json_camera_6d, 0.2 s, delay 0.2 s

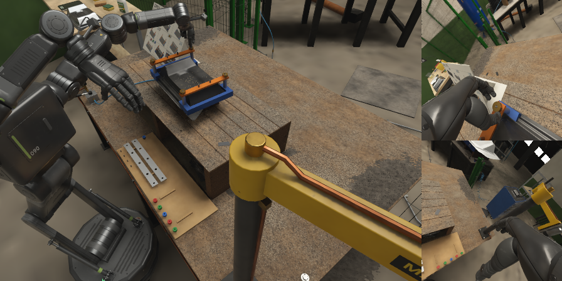R -246 -112 747, 5 69 72, 94 21 -26, 96, tips 15 -12 123, 21 106 124, 4 106 125, -13 107 122, -28 104 102. L -104 -517 1430, 6 68 73, -3 73 -68, 35, tips 15 -22 124, 24 -71 126, 6 -72 125, -10 -40 66, -22 -39 60. Base. Camera 1090, -5 -69 -73
{"right": {"position": [-0.246, -0.112, 0.747], "rotation": [0.334, -0.695, 0.637, 0.941, 0.210, -0.264], "gripper": 0.096, "thumb": [0.015, -0.012, 0.123], "index": [0.021, 0.106, 0.124], "middle": [0.004, 0.106, 0.125], "ring": [-0.013, 0.107, 0.122], "little": [-0.028, 0.104, 0.102]}, "left": {"position": [-0.104, -0.517, 1.430], "rotation": [0.998, -0.015, -0.065, -0.033, 0.730, -0.683], "gripper": 0.035, "thumb": [0.015, -0.022, 0.124], "index": [0.024, -0.071, 0.126], "middle": [0.006, -0.072, 0.125], "ring": [-0.010, -0.040, 0.066], "little": [-0.022, -0.039, 0.060]}, "base": [0.000, 0.000, 0.000]}

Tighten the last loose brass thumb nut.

{"right": {"position": [-0.246, -0.112, 0.747], "rotation": [0.334, -0.694, 0.637, 0.941, 0.211, -0.264], "gripper": 0.096, "thumb": [0.015, -0.012, 0.123], "index": [0.021, 0.106, 0.124], "middle": [0.004, 0.106, 0.125], "ring": [-0.013, 0.107, 0.122], "little": [-0.028, 0.104, 0.102]}, "left": {"position": [-0.106, -0.517, 1.430], "rotation": [0.998, -0.014, -0.064, -0.034, 0.730, -0.682], "gripper": 0.035, "thumb": [0.015, -0.021, 0.124], "index": [0.024, -0.071, 0.126], "middle": [0.006, -0.072, 0.125], "ring": [-0.010, -0.040, 0.065], "little": [-0.022, -0.039, 0.060]}, "base": [0.000, 0.000, 0.000]}
